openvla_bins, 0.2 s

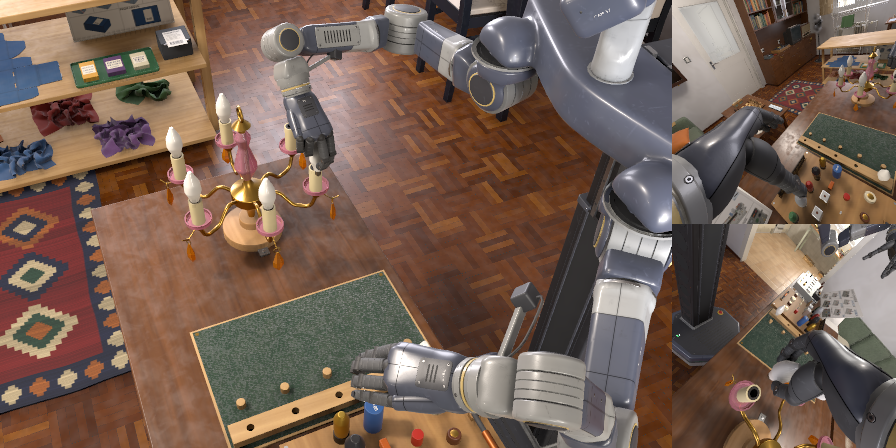R -37 -138 1462, -1 70 71, 48 63 -61, 28, tips 15 26 124, 24 68 125, 7 69 125, -10 42 56, -22 42 51. L 91 191 910, -7 34 94, 97 26 -2, 96, tips 15 12 123, 21 -106 124, 4 -106 125, -13 -107 122, -28 -104 102. Base. Camera 1217, 0 -70 -72

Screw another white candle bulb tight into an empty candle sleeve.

124 113 143 127 120 120 34 128 128 128 128 128 128 128 128 128 128 128 128 128 128 128 128 128 128 128 128 128 255 128 128 128 128 128 128 128 128 128 128 128 128 128 128 128 128 128 128
